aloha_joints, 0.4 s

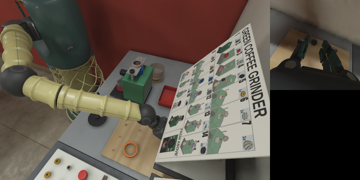R joints 95 6 66 63 -94 -28 27, 1016 218 836, 55 47 -69, 65 -76 -1, 41. Torso joints 559. Camera 1130 -86 1491, -56 35 -75, 55 84 -2
[1.656, 0.100, 1.156, 1.099, -1.649, -0.482, 0.477, 0.36, 0.559]

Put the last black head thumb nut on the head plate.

[1.634, 0.076, 1.157, 1.049, -1.640, -0.465, 0.445, 0.36, 0.559]
